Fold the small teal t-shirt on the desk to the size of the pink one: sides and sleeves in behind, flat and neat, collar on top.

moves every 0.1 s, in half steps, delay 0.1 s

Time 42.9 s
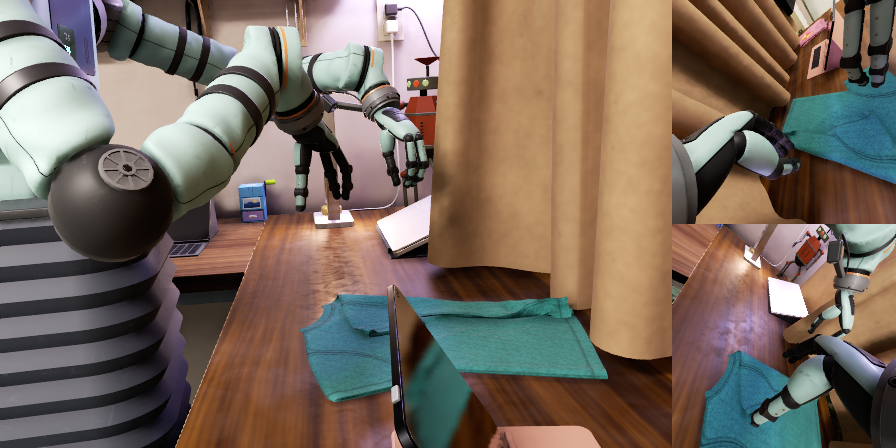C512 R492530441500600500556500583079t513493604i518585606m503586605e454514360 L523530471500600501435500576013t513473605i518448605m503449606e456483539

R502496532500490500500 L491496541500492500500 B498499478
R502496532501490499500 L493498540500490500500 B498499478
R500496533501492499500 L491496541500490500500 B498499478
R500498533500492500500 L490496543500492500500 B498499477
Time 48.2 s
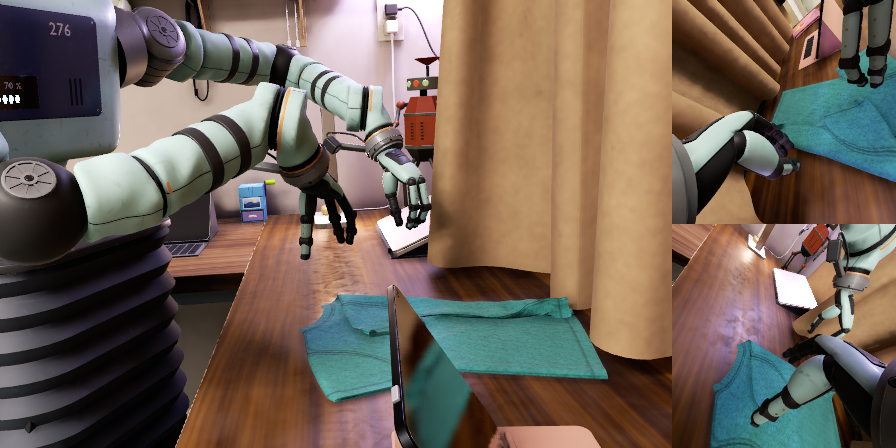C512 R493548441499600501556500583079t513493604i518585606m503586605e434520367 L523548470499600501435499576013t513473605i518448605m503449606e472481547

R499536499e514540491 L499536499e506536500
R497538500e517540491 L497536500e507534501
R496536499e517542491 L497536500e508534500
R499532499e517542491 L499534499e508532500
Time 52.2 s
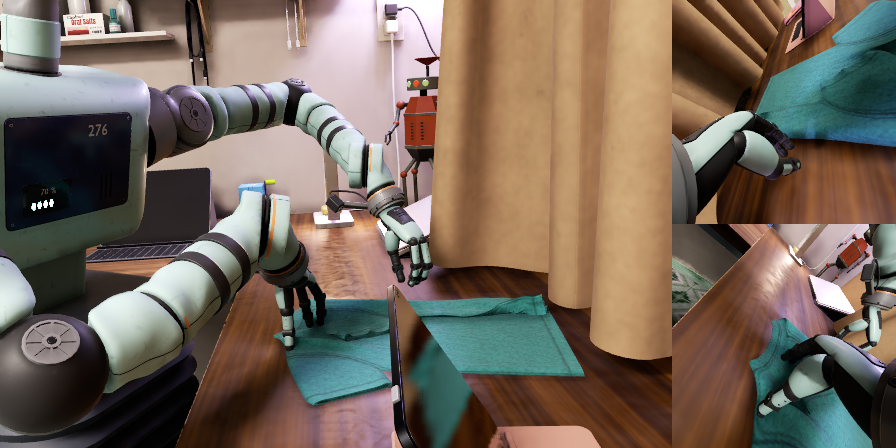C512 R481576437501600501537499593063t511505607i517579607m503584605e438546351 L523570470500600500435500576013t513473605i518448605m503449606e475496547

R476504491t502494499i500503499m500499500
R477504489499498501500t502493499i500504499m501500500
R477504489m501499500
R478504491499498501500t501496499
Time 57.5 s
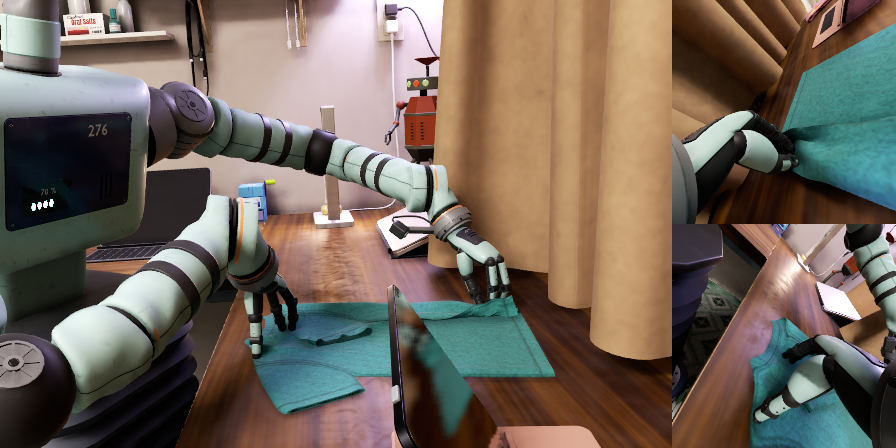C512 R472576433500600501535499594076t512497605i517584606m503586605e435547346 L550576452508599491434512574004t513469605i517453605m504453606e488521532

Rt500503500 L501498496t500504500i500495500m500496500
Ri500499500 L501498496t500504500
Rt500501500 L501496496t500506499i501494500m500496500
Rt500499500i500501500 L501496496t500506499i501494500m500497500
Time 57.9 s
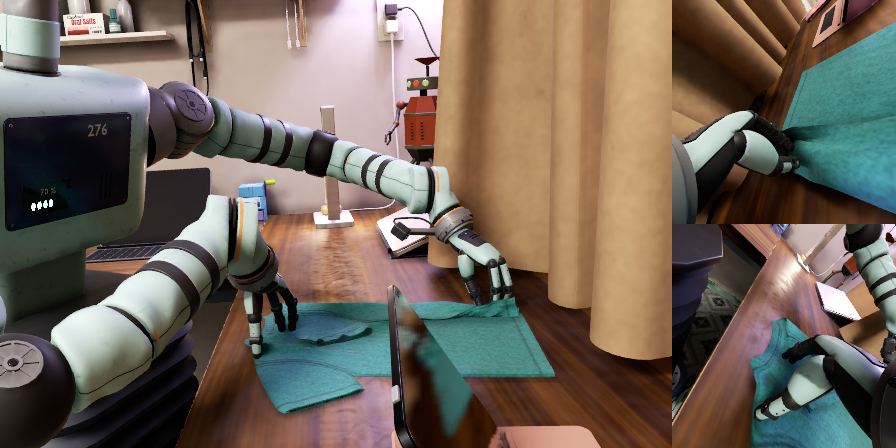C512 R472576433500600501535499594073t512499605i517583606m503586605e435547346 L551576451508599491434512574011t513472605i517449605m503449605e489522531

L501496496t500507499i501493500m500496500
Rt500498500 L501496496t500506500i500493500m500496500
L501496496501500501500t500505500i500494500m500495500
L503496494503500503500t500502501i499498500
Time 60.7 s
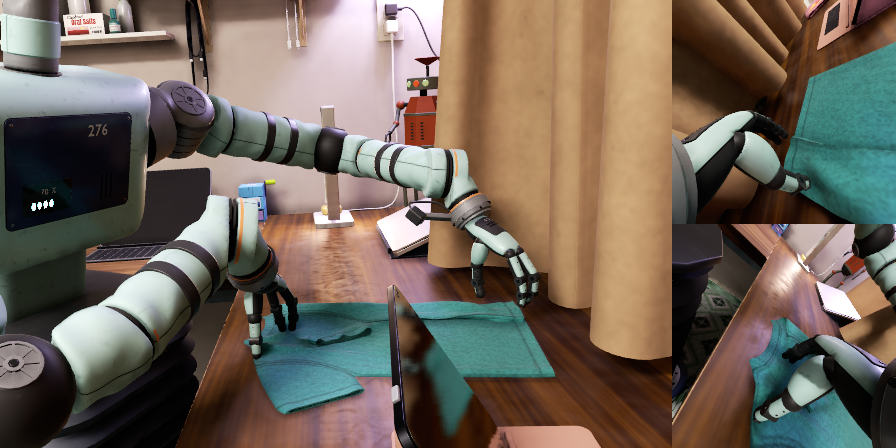C512 R472576433500600501535499594076t513497605i517584606m503587604e435547346 L555570446504600496433506574058t513496605i518426605m503426605e494520524

hold
R497496500 L497496494500502500500t500499500i500501500m500501500
R497484500t500499500 L495494487501506501500
R497474500 L497492480501508501500t500498500i500503500
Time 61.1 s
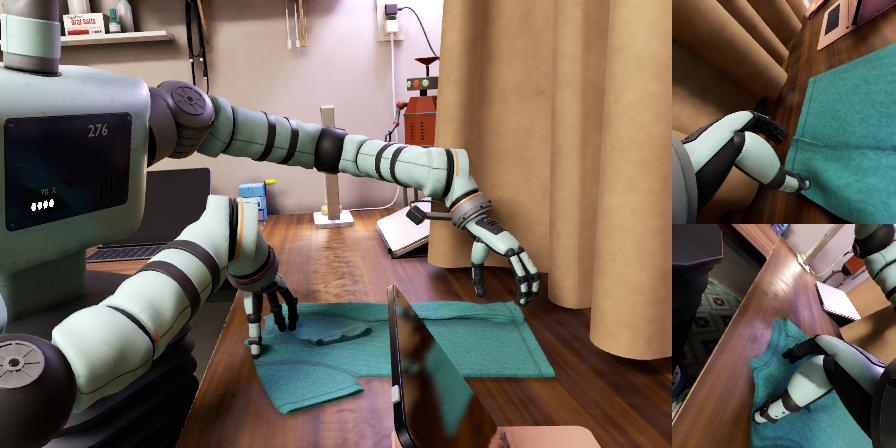C512 R472576433500600501535500594076t513496605i517584606m503586605e436547346 L555570445504600496434506575057t513495605i518426605m503426605e495520523

R497468497t500506501i500499500m500497501 L495490476501510501500t500493500i500506500m500503500
R500468492t500502500i500501499 L495488476501510501500t500499500i500502500m500501500
R502470486t500502500i500499499m500497500 L495488473501510501500t500492500i500506500m500503500
R504474479t500502500i500501499m500496500e500490486 L495490470503512503500t500499500i500500501
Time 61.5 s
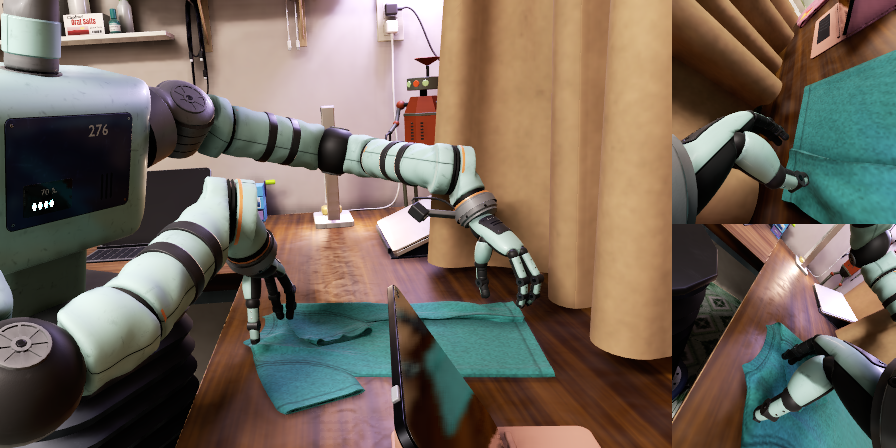C512 R472569432500600500535500594071t513498605i517581607m503583606e438542344 L554568440502600497440504580050t513492605i518430605m503428605e497520519

R503478470t500502500i500502499 L496490469504512501500t500497500i500502500m500501500
R506484464t500503500i500497499m500495500 L495490468503514500500t500493499i500505500m500503500
R509488459t500503500 L495490468501514501500t500501500i500501500
R508492453i501504499m500495500 L493492466501512501500t500501500i500501500m500501500
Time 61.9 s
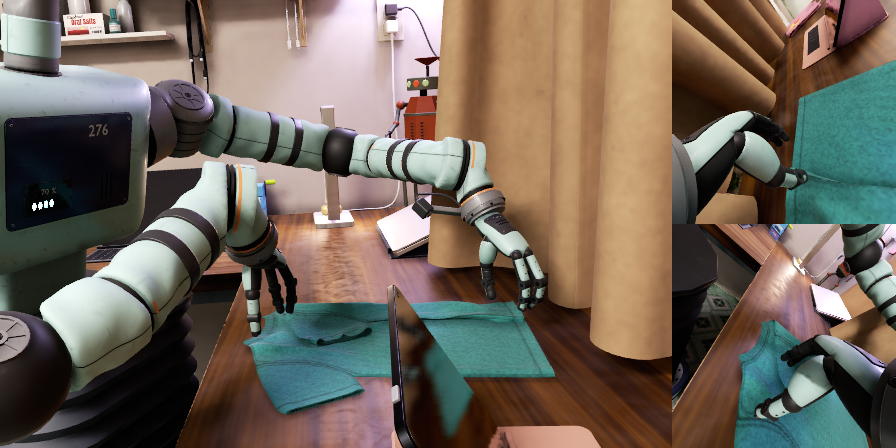C512 R474566425500600500535500594064t513501605i517578607m503578605e436540339 L554567434501600499448501586042t513486604i518434605m503430605e500520513

R510496449500502500500t500503500i501511498 L495492465501512501500i500499500m500502500
R511498447m500495500 L495494465501514501500t500499500i500501500m500500501
R513500449497502500500t500503500i500504499 L495494465500514500500t500494500i500504500m500502500
R513502452m500495500 L495496465500514500500t500498500i500502500m500502500
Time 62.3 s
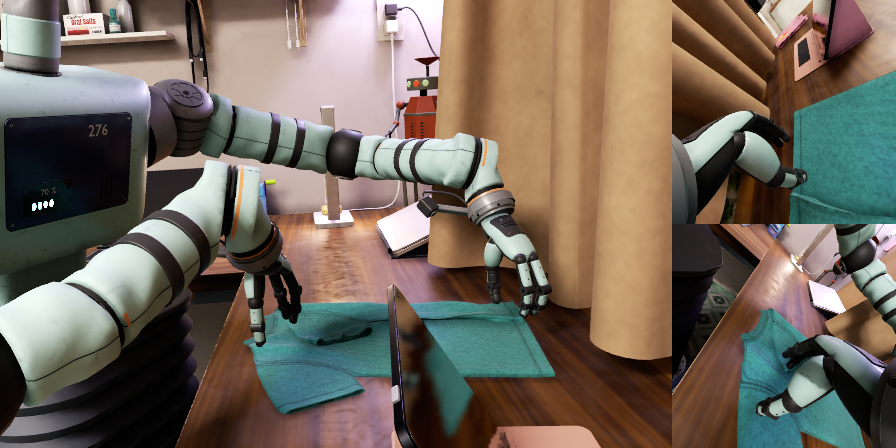C512 R476565414500600500535500594063t513503605i518587605m503573605e432538332 L553566426499600500457500590043t513488605i518434605m503432605e502521507

R513504454500502500500t500503500m500496500 L495498465500512500500t500495499i500503499
R511504456500504500500t500508500m500495500 L493500466500512500500t501488498i499508499m500506499
R510504460t500502500i500497501m500499500 L493498466501512499500t500499500i500501500m500504500
R510504466500502500500t500510499i500490502m500496499 L495500468501512499500t500500501i500501500m500505500
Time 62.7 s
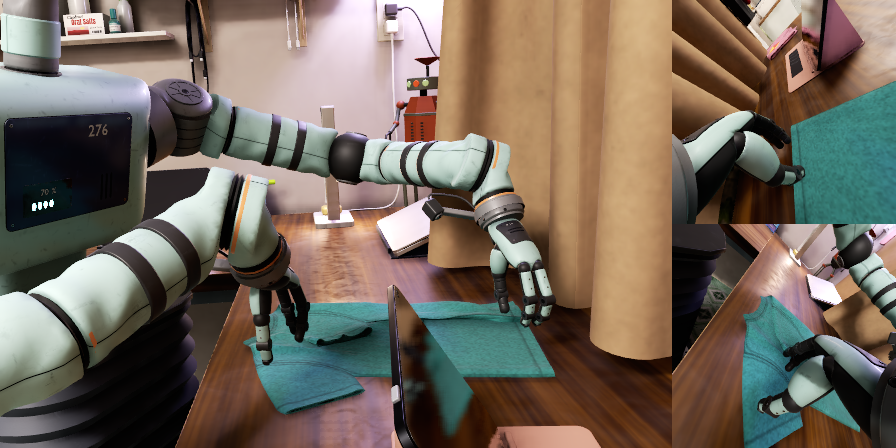C512 R479566404500600500537501593056t513508605i518587605m503568605e427537327 L552567418499600500467499594029t513479604i518440605m503436605e504522499

R509504470500504500500t500500499i500495500m500495500 L493502469500510500500t500499500i500501500m500501500
R509504473t500505499i500493499e489506495 L495500470499510499500t499500500i500501500m500501500
R508502474499502499500t500503500i500493499m500495500e490506496 L495500473499510499500t500496499i500502500m500501500
R508502477500504500500i500490499m500495500 L495500476500508500500t500491498i500505499m500504499
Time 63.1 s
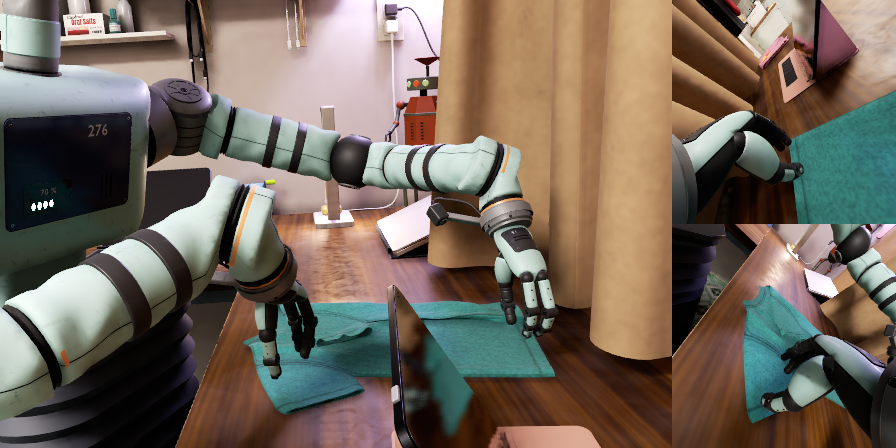C512 R482568397500600500539500592045t513513604i518578606m503563605e424538325 L551568411500600500475500597028t513480604i518441605m504438605e505523493

R508502480t500503500i500488500 L495500479500508500500t500501500i500499500m500500501
R505502486500502500500t500503500i500488500 L495500485t500495500i500503500m500502500
R500500494t500503500i500489500 L496498493499502499500t500505501i500498501
Rt500503500i500495500
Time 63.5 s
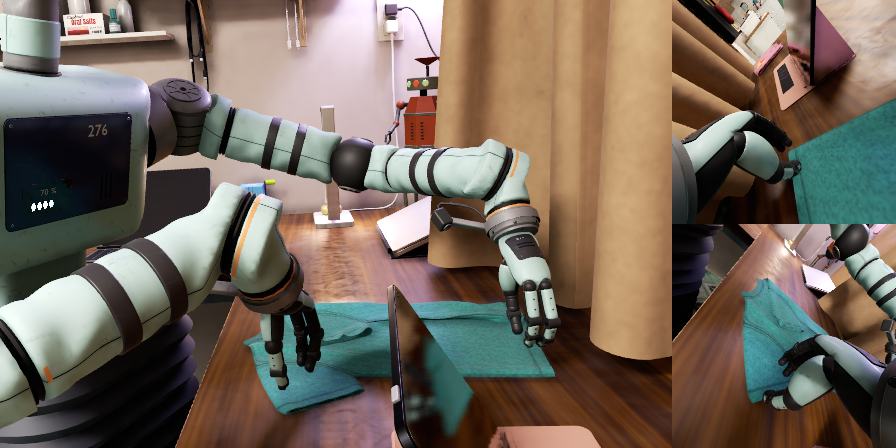C512 R484569393499600500541500591032t513516604i518564605m503559605e423538324 L551568407500600500479500598022t513476604i518443605m504440605e505524489

Rm500499500 L499496501500500500500
Rt501510498i500494499m500496499
Rt500501500i500498500m501500500
Rt500503500i500497500m500499500
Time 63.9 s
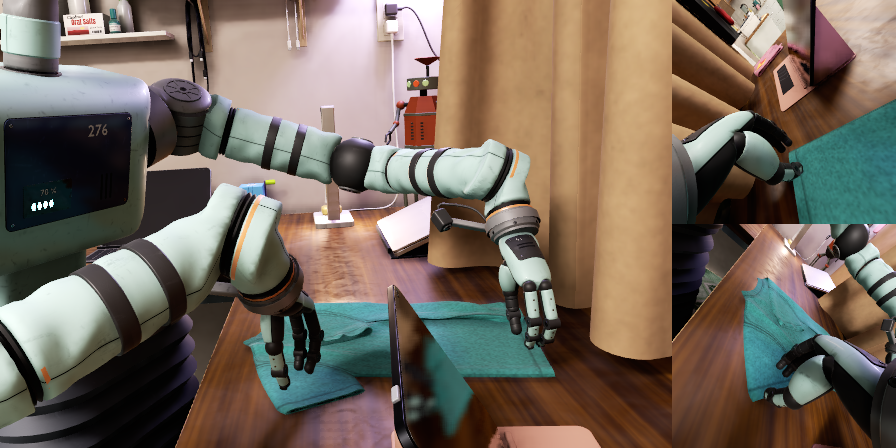C512 R483569393499600500541501591022t513522604i518558605m503557605e423538324 L551568407500600500480500598026t513480604i518442605m504441605e505524489

Rt499497501i500502500m500502500
R499496499i500501500 L497496503
Rm500501500
Rt500499500
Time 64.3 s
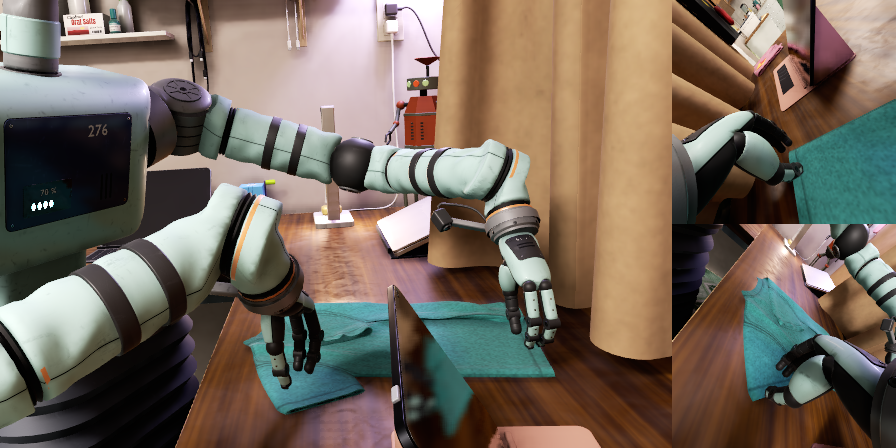C512 R483569393499600500541500591025t513520604i518558605m504558605e423538324 L551568407500600500479500598026t513480604i518441605m504441605e505524490

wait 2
R494512500 L497512497
R493524502 L494526495
R493522502 L494526495
R496514502500498497500 L496516496
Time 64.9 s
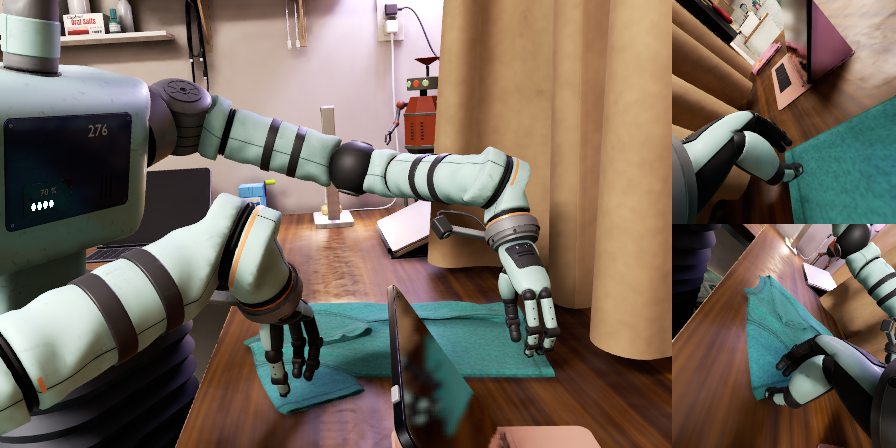C512 R483573393499600500541500591025t513520604i518558605m504558605e421540324 L550572407500600500479500598026t513480604i518441605m504441605e504526488

R497508500 L496508499
R497506500 L497504500
R497504500 L499504501
R499502501 L499504501
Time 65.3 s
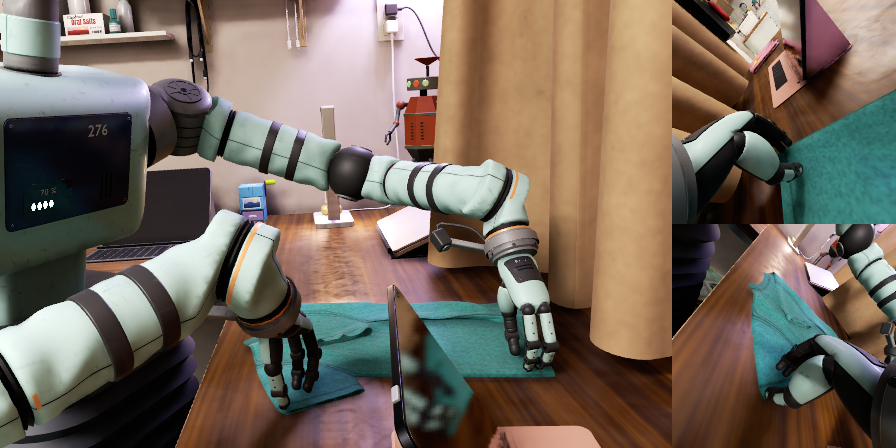C512 R483575393500600500540500591025t513520604i518558605m504558605e420541325 L550575406500600500480500598026t513480604i518441605m504441605e504527488

R499504501 L499504501
R497504500 L497502500
R497502500 L497500500
Rt500502500i500499500m500499500 L497500500t500499500i500502500m500502500
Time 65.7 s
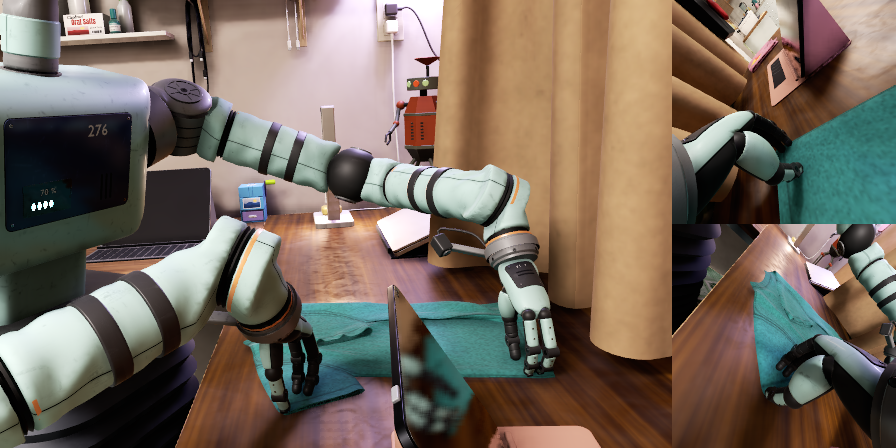C512 R483576393501600500540500591025t513520604i518558605m504558605e420542325 L550576406500600500479500598026t513480604i518441605m504441605e503528487

R499502501t501507499i500497500 L497500503t500493499i500505499
R500502503t501515496i500492498m500496499 L496498504t501485496i500510497m500504499
R500502503t502525491i499485495m500492497 L497498506t503475491i499516494m500508497
R500502503t503526488i499482493m500490496 L497498506t503473488i499517493m500510496
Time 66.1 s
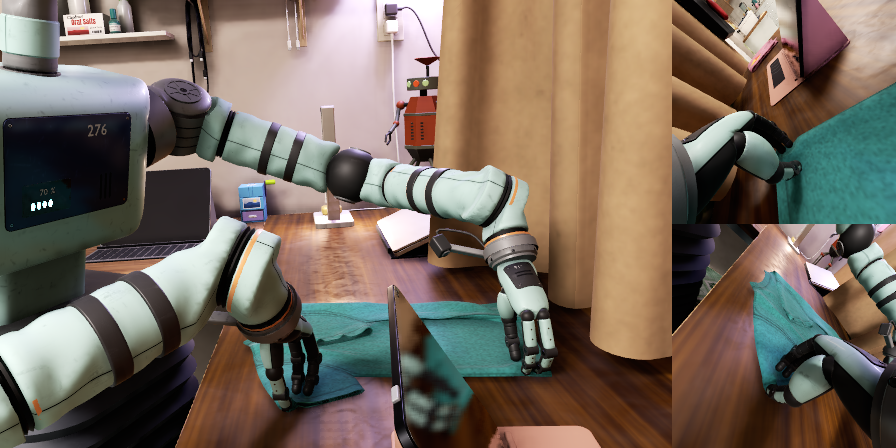C512 R483576394501600500540500591012t513529602i518553604m504555604e420542325 L550577407500600500480500598012t513471602i518449604m504444604e503528488

R500500503t503520491i499486495m500492498 L497496506i499513495m500508497
R500498506i500487495m500495499 L497496506t502482492m500506499
R500498506i500486495m500495500 L497496506t503482491i500515495m500505499
R500498506t503516492i500485494m500494499 L497496506t503481491i501516494m500506499
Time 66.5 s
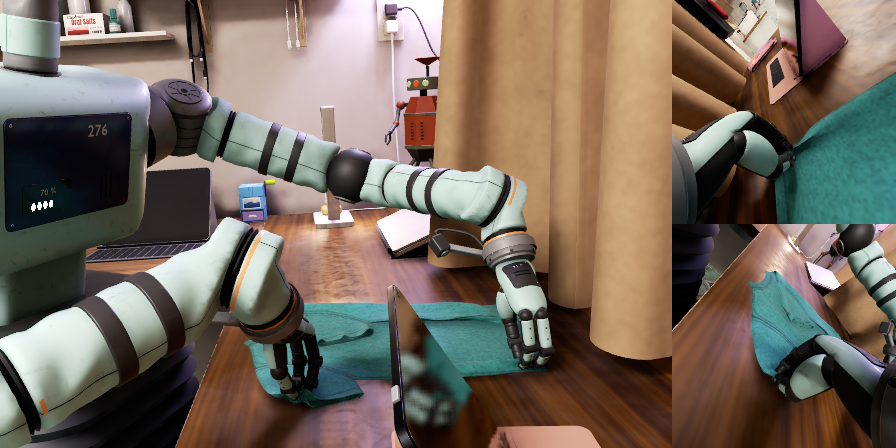C512 R483577395501600500540500591000t513539600i517548603m503548602e421542326 L550577408500600500479500598000t513464601i515451603m503451603e503528489

L496498507t503481490i501517493m501507498
R499500504t502516492m501495498 Lt503479490i501518493
R500500506t502515493i500486495 L496498504m501507498
R500498506t502515492i500487495m501494498 L496498507t503478489i501519492m500507497
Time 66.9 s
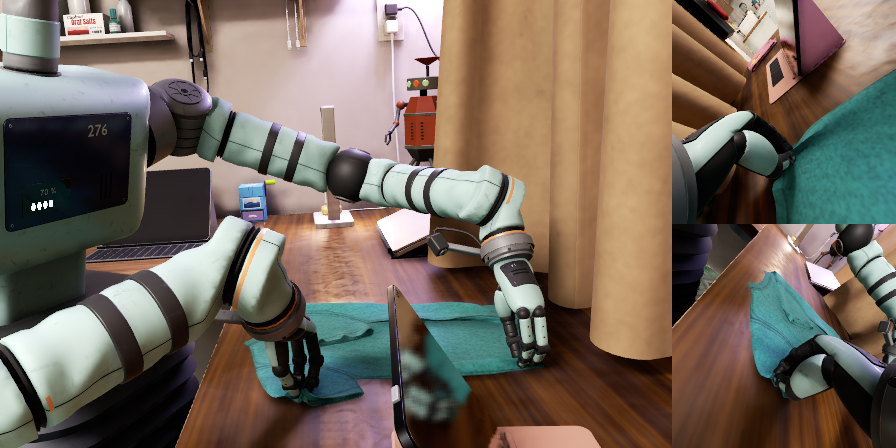C512 R484577396500600500540500591000t514541600i517545603m504547603e422542326 L550577409500600500479500598000t514464602i518452604m504452603e503528491

R500498506t503517490i499486493m500493497 L496498507t502476487i496519491m500509496
R500500506t503518490i496487493m500492497 L496498507
Ri495489494m500491496 L497498506i497519491
Rt504517490i498487493 Li498520490m500509496
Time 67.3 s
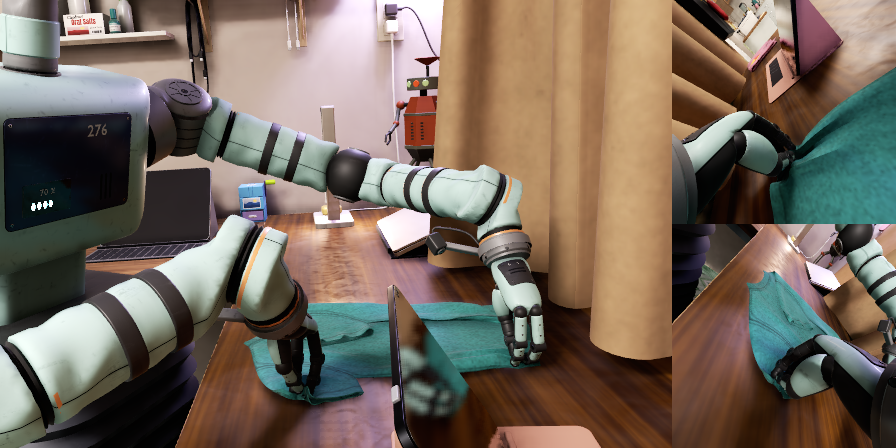C512 R484577397500600500540500591000t513543599i519542603m503547603e422542327 L549577410500600500479500598000t512463602i518453605m504453604e503528492

Rt504517490 Lt504476487
hold
hold
R500490503i499487493 L499494501
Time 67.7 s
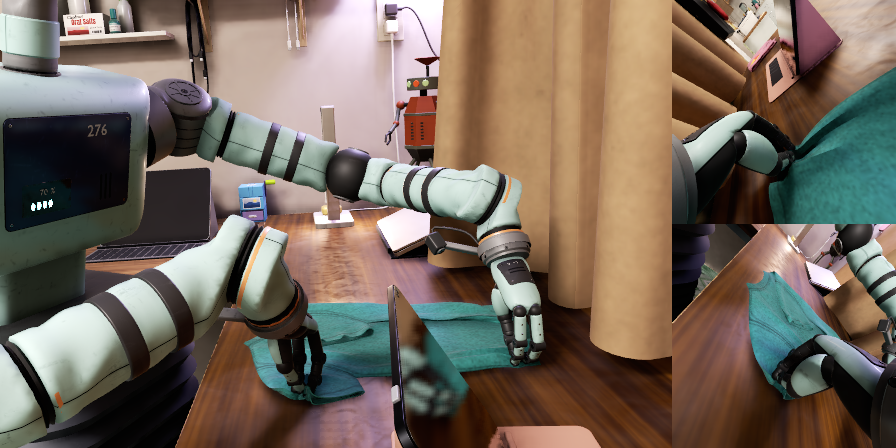C512 R484577397501600500540500591000t512543599i517542603m503547603e422542327 L549577411500600500479500598000t512463602i518453605m504453604e503528492

R500482506 L500492503i498521490
R500478508t505517490 L499490504
R499474510 L496486504
R499472513 L497486506t504475486m500510496
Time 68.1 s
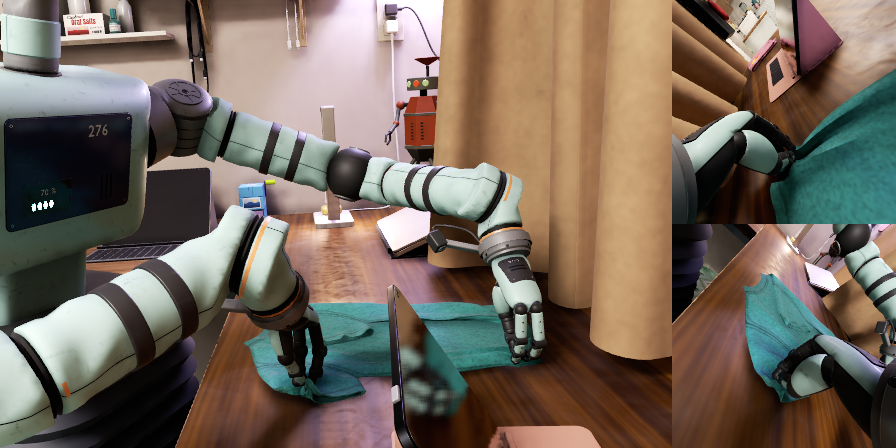C512 R484573398500600500540500592000t512543599i517542602m502547604e425540327 L549576411500600500479500598000t512463602i518453605m504453604e503528493

R499470516i499486493 L497486506i498521489
R501468517 L499488507
R501470517m502490496 L499488507t505474485
R499482510t505518490 Li498522489
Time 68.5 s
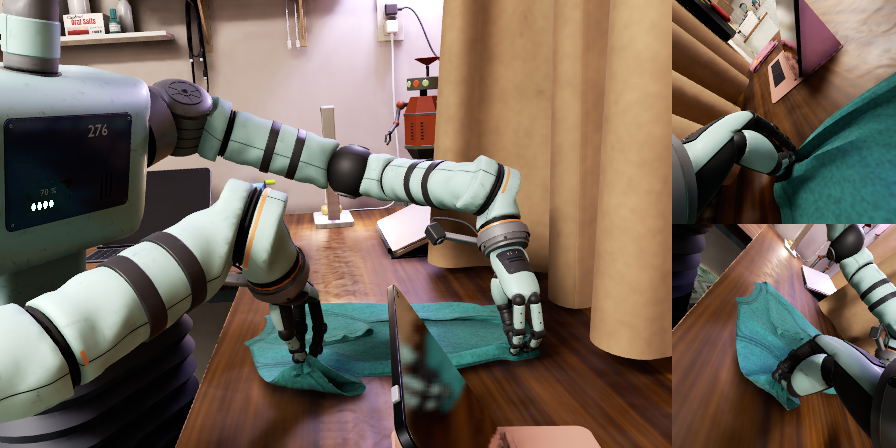C512 R485567401500600500540500591000t512543600i517541603m503547604e429537328 L549573413500600500479500598000t512463602i518453605m502454604e503527494

R497492503t505518489
Rm500489495
Ri499486492 Lm502510495
hold
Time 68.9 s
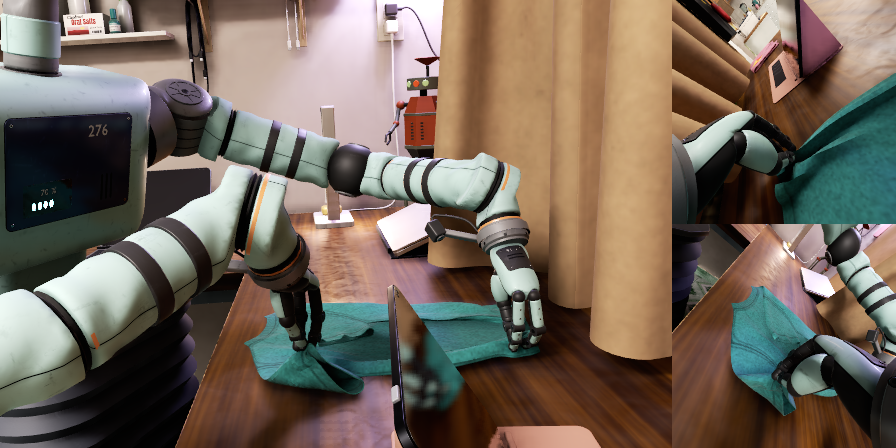C512 R485566402500600500540500591000t511544600i517541603m503548605e429537328 L549573413500600500479500598000t512463602i518454605m502455604e503527495

Rt506518489
hold
hold
R499484510 L499492504499500499500
R499470521497500500500 L499488507
